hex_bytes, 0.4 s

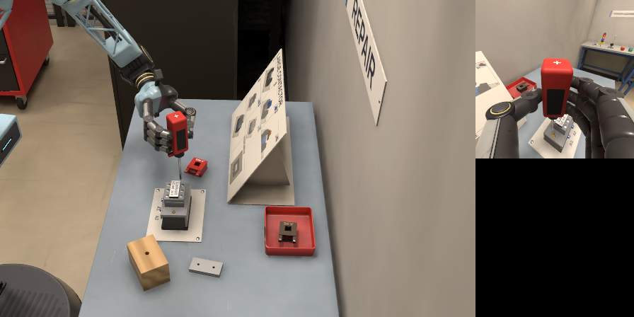R -148 946 1177, 47 27 -84, -87 -1 -49, 36, tips 0 -31 175, 30 28 178, 0 28 178, -30 28 179. Base. Camera 1186, 1 66 75, 100 -1 0

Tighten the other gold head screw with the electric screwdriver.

7447E2849800800800DC4800800800800800800800800800800800800800800800
